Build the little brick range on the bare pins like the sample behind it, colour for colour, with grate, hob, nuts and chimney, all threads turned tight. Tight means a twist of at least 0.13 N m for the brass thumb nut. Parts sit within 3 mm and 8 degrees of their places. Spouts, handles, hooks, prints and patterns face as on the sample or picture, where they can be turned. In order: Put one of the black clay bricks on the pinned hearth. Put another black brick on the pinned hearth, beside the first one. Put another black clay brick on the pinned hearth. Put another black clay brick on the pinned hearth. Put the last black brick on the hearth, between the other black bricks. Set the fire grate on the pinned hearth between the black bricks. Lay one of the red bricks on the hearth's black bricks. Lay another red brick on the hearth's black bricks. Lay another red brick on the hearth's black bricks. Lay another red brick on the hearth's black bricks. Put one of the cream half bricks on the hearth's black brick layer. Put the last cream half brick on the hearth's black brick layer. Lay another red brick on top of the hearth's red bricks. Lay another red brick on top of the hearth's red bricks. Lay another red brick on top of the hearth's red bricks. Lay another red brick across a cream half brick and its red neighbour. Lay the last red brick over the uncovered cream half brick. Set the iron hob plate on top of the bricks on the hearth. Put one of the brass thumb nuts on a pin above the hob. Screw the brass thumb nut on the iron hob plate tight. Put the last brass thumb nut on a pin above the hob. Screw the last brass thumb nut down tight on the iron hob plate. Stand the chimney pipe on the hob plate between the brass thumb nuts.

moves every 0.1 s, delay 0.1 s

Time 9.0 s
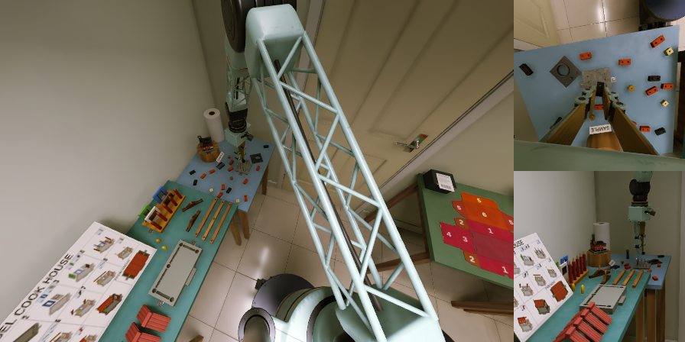C555 R476712424500600499449499414017e499529364

R516516512501482500500
R508511506502490499500
R503507502
hold
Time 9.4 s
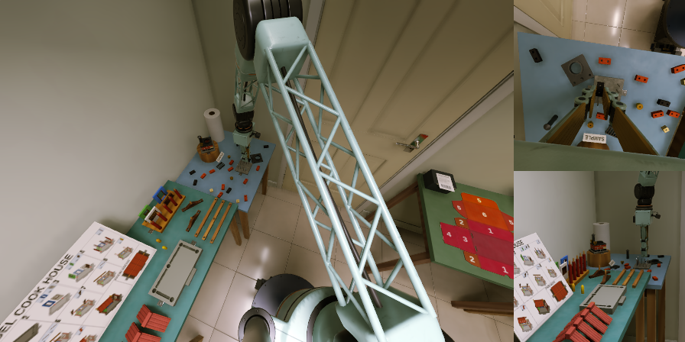C556 R480718427500600500466500406017e502534367

R500500500500500500500
R500500500
hold
hold
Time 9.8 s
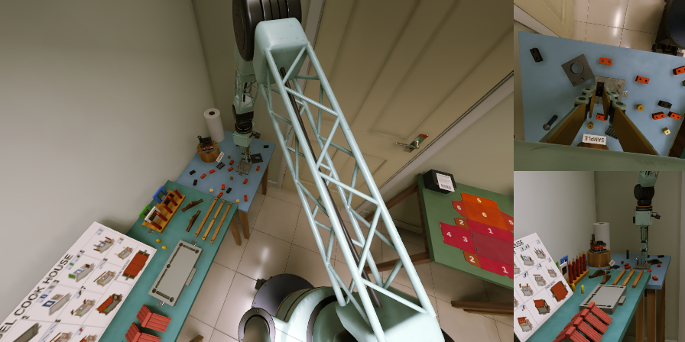C556 R480718427500600500466500406017e501534367

R500503500
R500507499
R500515499
R500521500
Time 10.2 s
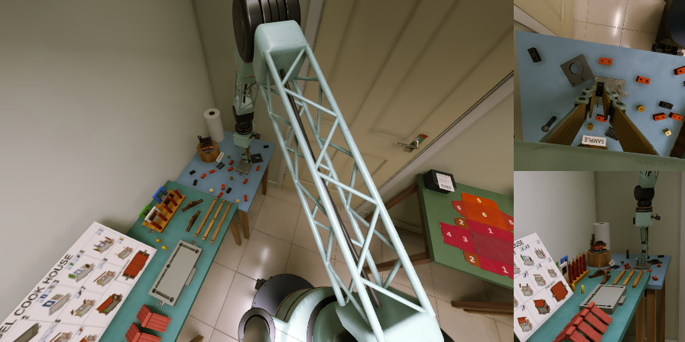C555 R480721427500600500466500406017e501536368

R500522500
R500517500
R500508500
R500504500
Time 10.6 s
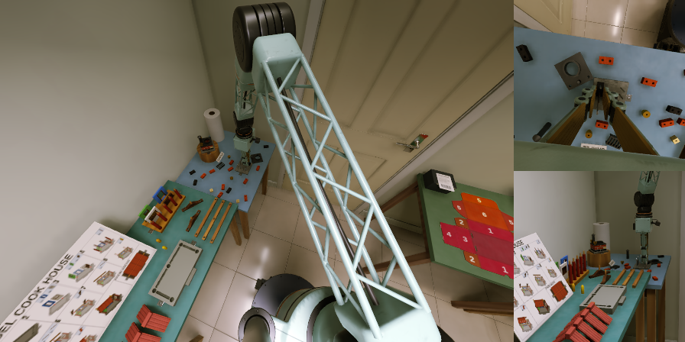C555 R480728427500600500466500406017e500542370

hold
hold
R500501500500501500510
R500501500500501500509
R500501500500500500500
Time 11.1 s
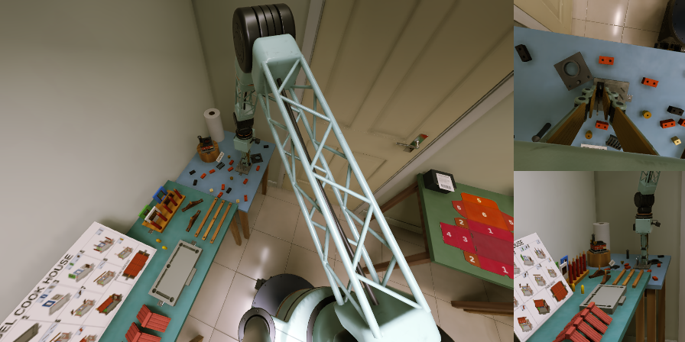C555 R480728427500600500465500406017e500542370

hold
R500499500
R500498500
R500495500
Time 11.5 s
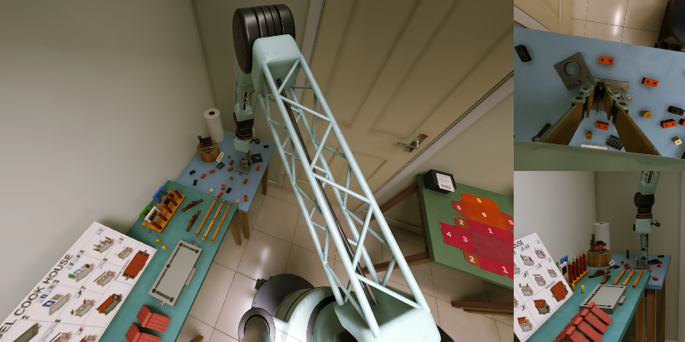C556 R480728427500600500465500406026e500542370

R500487500
R501479502500499500500
R506474509500497500500
R513475519499494500500
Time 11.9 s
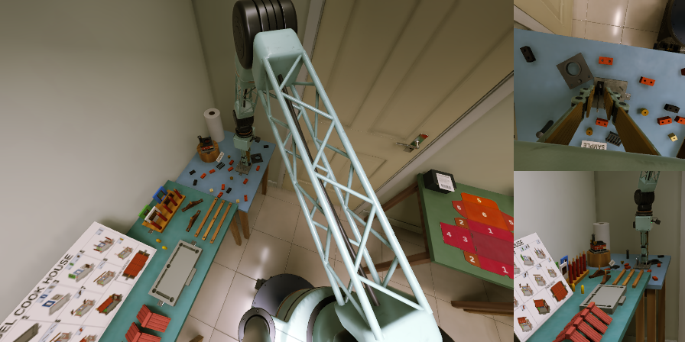C555 R481722427500600501466500406026e502536368

R522485533499489500500
R529495544500485500500
R535502551500482500500
R536503552500482500500
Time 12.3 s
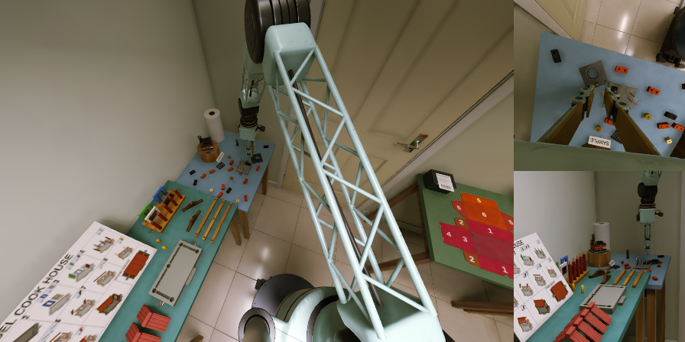C556 R490717442500600499483499401026e512541373

R534506551501482500500
R531512545502484500500
R523516534502489500500
R515516522502493500500
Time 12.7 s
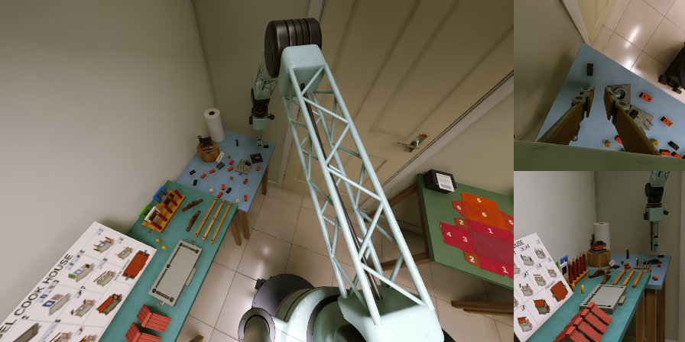C556 R504719461500600498507498400026e521555380

R506512510
R502507503503499499500
hold
hold
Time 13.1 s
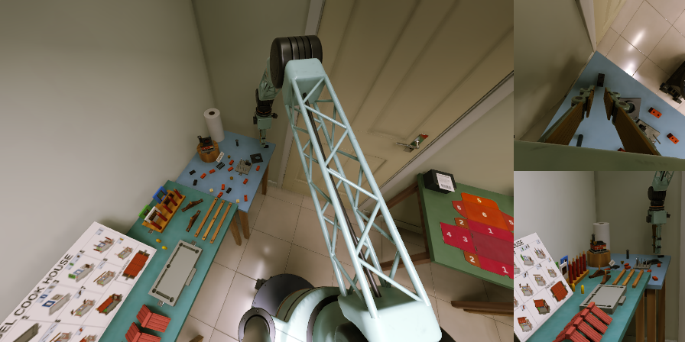C555 R506724465500600499512499401026e522559381

hold
hold
R500504499
R499509499
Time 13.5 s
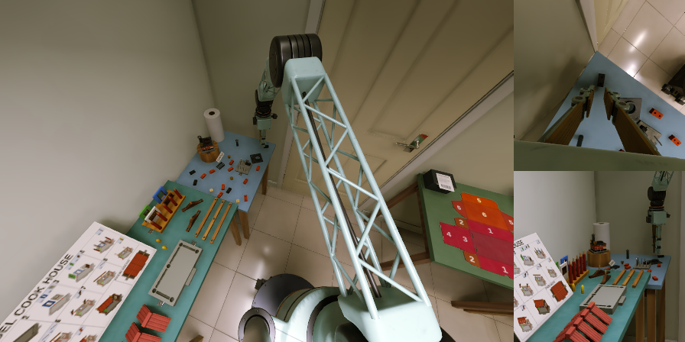C556 R506724465500600500511500401026e522558381

R499514500
R500514500
R500511500
R500507500500500500483
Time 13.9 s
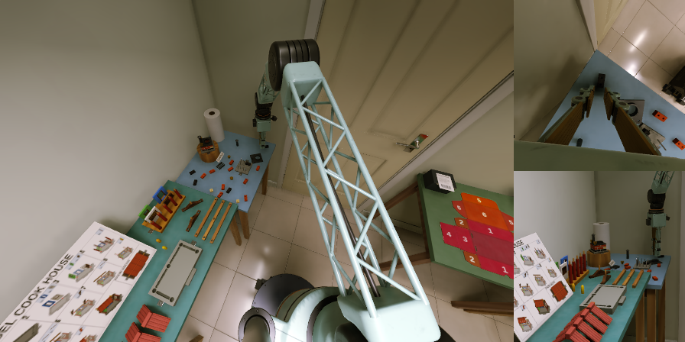C556 R506729465500600499511499401026e522563382

hold
hold
hold
R500500500
